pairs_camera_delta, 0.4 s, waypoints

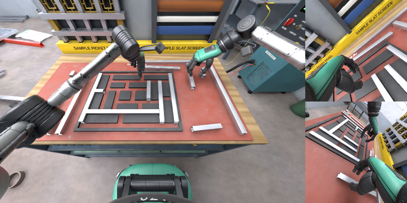R 218 -141 509, -1 56 83, -99 -10 6, 30, tips 15 24 125, 24 70 126, 6 69 125, -10 40 66, -21 39 60. L -58 -150 513, 0 56 83, -4 83 -56, 30, tips 15 -24 125, 23 -69 125, 7 -69 125, -10 -40 66, -21 -39 59. Base. Head 0 41. Camera 426, 0 -55 -83

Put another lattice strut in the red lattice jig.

R: position x=+74 y=-38 z=+49 rotation rx=+0.0 ry=+3.1 rz=+3.8 grip=+1 thumb thumb_x=+0 thumb_y=+0 thumb_z=+0 index index_x=+0 index_y=+0 index_z=+0 middle middle_x=+0 middle_y=+0 middle_z=+0 ring ring_x=+0 ring_y=+0 ring_z=-1 little little_x=+0 little_y=+0 little_z=+0 | L: position x=+68 y=-69 z=+59 rotation rx=+0.5 ry=+0.4 rz=+0.8 grip=-1 thumb thumb_x=+0 thumb_y=+0 thumb_z=-1 index index_x=+1 index_y=+0 index_z=+0 middle middle_x=+0 middle_y=+0 middle_z=+0 little little_x=+0 little_y=+0 little_z=+0 | base forward=+0 left=+0 turn_left=+0.0
